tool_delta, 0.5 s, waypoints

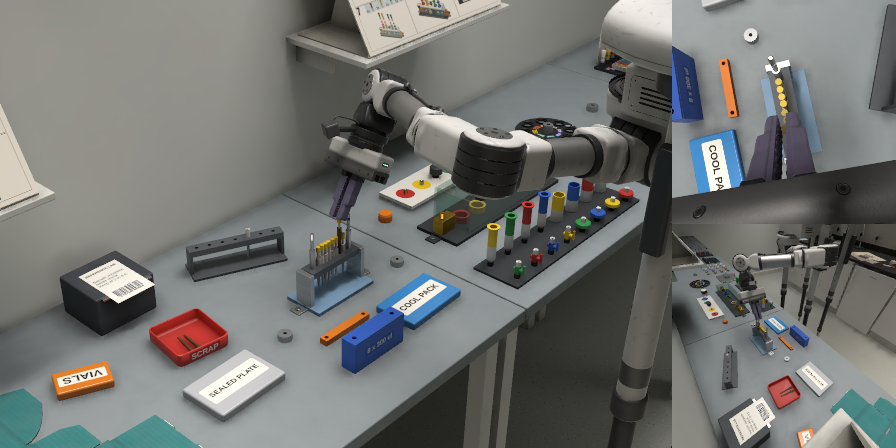R 3 882 1532, -35 86 -36, -72 -1 69, 6. Base. Camera 1038, 0 51 86, 100 0 0

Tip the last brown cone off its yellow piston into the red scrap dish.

R565523458496496490494
